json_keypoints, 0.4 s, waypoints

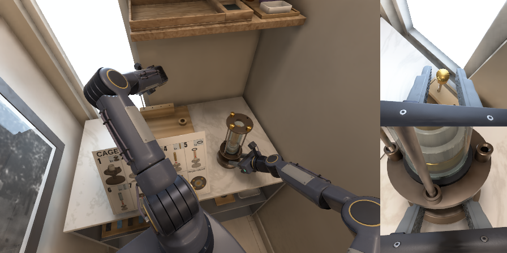R 454 288 767, -8 71 -70, 99 11 0, 50. L 244 823 944, -20 69 -69, 96 28 0, 33. Base. Head 54 50. Camera 17 65 1541, 38 52 -77, 81 -59 0
{"right": {"points": [463.6, 202.4, 851.5, 419.2, 283.6, 767.5, 488.8, 291.5, 767.5]}, "left": {"points": [268.5, 739.6, 1026.8, 269.7, 830.1, 943.7, 219.0, 815.4, 943.7]}, "base": [0.0, 0.0, 0.000], "head": [0.940, 0.872]}

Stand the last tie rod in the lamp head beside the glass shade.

{"right": {"points": [462.1, 202.7, 844.8, 417.5, 282.7, 759.8, 487.1, 290.8, 759.8]}, "left": {"points": [268.0, 739.6, 1026.6, 266.9, 829.2, 943.4, 221.8, 816.4, 943.5]}, "head": [0.937, 0.872]}
